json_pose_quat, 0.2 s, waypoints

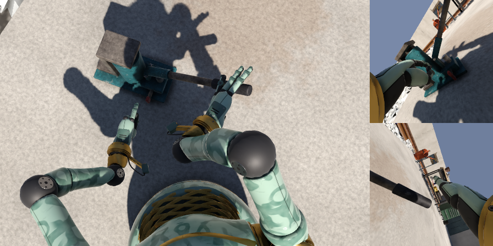R 379 -187 305, 10 -58 -81, 69 -55 48, 25, tips 47 87 63, 22 121 81, 3 129 86. L 419 92 111, 39 -14 -91, -86 30 -41, 0, tips 28 -66 79, 24 -93 102, 4 -33 54. Camera 271 -36 1093, 10 -3 -99, -25 -97 0
{"right": {"position": [0.379, -0.187, 0.305], "rotation": [0.301, 0.877, 0.367, -0.071], "gripper": 0.025, "thumb": [0.047, 0.087, 0.063], "index": [0.022, 0.121, 0.081], "middle": [0.003, 0.129, 0.086]}, "left": {"position": [0.419, 0.092, 0.111], "rotation": [0.121, -0.565, 0.798, -0.171], "gripper": 0.000, "thumb": [0.028, -0.066, 0.079], "index": [0.024, -0.093, 0.102], "middle": [0.004, -0.033, 0.054]}}

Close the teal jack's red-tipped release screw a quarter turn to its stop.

{"right": {"position": [0.379, -0.187, 0.306], "rotation": [0.302, 0.877, 0.367, -0.068], "index": [0.022, 0.120, 0.081]}, "left": {"position": [0.441, 0.082, 0.072], "rotation": [0.120, -0.566, 0.798, -0.171]}}
